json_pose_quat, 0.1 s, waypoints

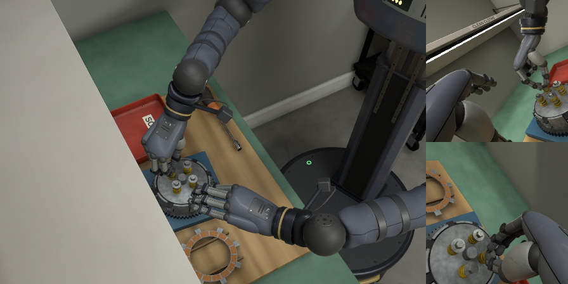R 571 -265 114, 0 0 -100, 100 4 0, 6, tips 17 36 124, 23 57 125, 7 58 125, -10 40 62, -21 40 56. L 610 -92 185, 15 -60 -78, -19 76 -62, 96, tips 15 12 123, 21 -106 124, 4 -106 125, -13 -107 122, -28 -104 102. Base. Camera 999 203 1117, -44 -36 -82, -63 78 0
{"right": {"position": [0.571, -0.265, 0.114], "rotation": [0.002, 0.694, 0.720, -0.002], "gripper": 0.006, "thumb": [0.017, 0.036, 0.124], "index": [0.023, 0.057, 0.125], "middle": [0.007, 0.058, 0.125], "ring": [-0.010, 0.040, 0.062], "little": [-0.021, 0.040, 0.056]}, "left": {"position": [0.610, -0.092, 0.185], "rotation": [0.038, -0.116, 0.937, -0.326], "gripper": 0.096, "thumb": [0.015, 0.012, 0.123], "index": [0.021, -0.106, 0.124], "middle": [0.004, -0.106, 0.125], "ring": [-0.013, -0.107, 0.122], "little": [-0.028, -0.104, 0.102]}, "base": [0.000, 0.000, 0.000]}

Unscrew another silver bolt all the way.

{"right": {"position": [0.572, -0.265, 0.112], "rotation": [-0.001, 0.496, 0.868, -0.001], "gripper": 0.000, "thumb": [0.016, 0.046, 0.120], "index": [0.023, 0.053, 0.124], "middle": [0.006, 0.052, 0.123], "ring": [-0.010, 0.040, 0.059], "little": [-0.020, 0.040, 0.055]}, "left": {"position": [0.610, -0.091, 0.184], "rotation": [0.037, -0.117, 0.938, -0.323]}}
